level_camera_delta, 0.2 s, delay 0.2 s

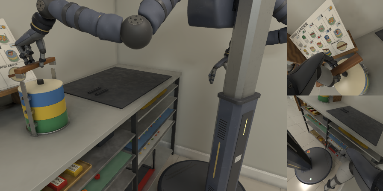R 457 373 1129, 15 92 -36, -97 21 13, 96, tips 15 -12 123, 21 106 124, 4 106 125, -13 107 122, -28 104 102. L -403 189 757, 1 100 1, 98 -1 -19, 22, tips 15 -28 124, 24 -64 126, 7 -64 125, -10 -43 56, -22 -42 51. Base. Camera 1253, 0 39 92, 100 0 0

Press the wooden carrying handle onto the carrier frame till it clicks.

R500500500t500500500i500500500m500500500r500500500l500500500 L498503498499500501485t502479493i498511496m499511496r500500500l501500500 B500500500
